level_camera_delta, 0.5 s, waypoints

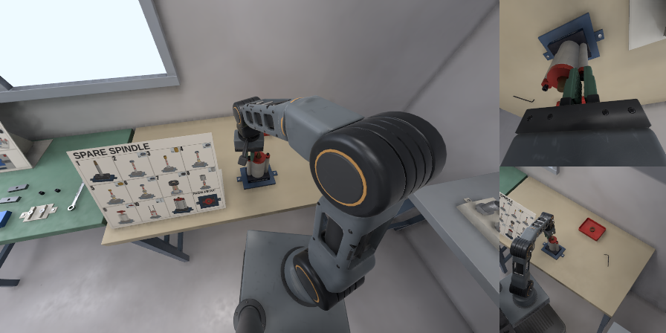R -2 475 393, 1 100 0, -100 1 -1, 8. Base. Head 5 54. Camera 633, 0 81 59, 100 0 0

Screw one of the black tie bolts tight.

R500500501500557500515 B500500500
